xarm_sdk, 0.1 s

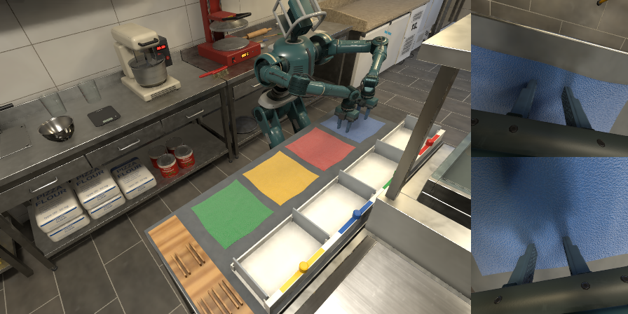R 452 -36 13, 0 -1 -100, 100 6 0, 41. L 447 139 13, 0 0 -100, 100 5 0, 40. Base. Camera 1090 -1141 876, -64 40 -65, 59 80 -9
right.set_servo_cartesian([452.4, -36.0, 13.3, 180.0, 0.5, 93.4])
right.set_gripper_position(314)
left.set_servo_cartesian([446.7, 138.5, 13.4, 179.9, 0.2, 93.1])
left.set_gripper_position(309)
base.move(0.0, 0.0, 0.0)

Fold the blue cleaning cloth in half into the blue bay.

right.set_servo_cartesian([452.5, -36.0, 10.3, 180.1, 0.6, 93.4])
right.set_gripper_position(268)
left.set_servo_cartesian([446.8, 138.5, 10.3, 180.3, -0.1, 93.1])
left.set_gripper_position(270)
base.move(0.1, 0.2, 0.0)
